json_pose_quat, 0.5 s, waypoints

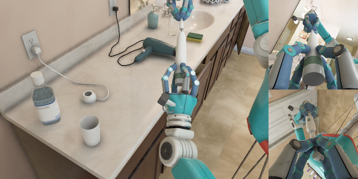R 312 -376 441, 16 78 -60, -96 -3 -29, 1, tips 0 -4 122, 6 0 123, 0 11 123, -6 0 122. L 350 -236 352, -25 -80 55, -8 58 81, 20, tips 0 15 122, 15 0 122, 0 -19 123, -18 0 123. Camera 563 228 691, -14 -76 -63, -98 19 -1
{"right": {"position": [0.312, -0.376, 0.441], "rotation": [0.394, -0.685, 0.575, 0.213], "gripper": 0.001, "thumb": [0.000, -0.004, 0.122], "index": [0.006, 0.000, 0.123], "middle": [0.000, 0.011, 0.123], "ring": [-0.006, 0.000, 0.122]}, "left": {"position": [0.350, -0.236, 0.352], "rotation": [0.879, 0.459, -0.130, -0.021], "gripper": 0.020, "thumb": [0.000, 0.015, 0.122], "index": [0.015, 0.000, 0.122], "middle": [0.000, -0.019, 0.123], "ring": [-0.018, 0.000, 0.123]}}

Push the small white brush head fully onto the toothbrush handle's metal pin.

{"right": {"position": [0.316, -0.360, 0.430], "gripper": 0.000, "thumb": [0.000, 0.023, 0.098], "index": [-0.032, 0.000, 0.083], "middle": [0.001, -0.029, 0.084], "ring": [0.029, 0.000, 0.087]}, "left": {"rotation": [0.879, 0.458, -0.130, -0.022], "gripper": 0.005, "thumb": [-0.002, -0.009, 0.106], "index": [-0.016, -0.005, 0.098], "middle": [-0.005, 0.022, 0.086], "ring": [0.023, -0.004, 0.087]}}
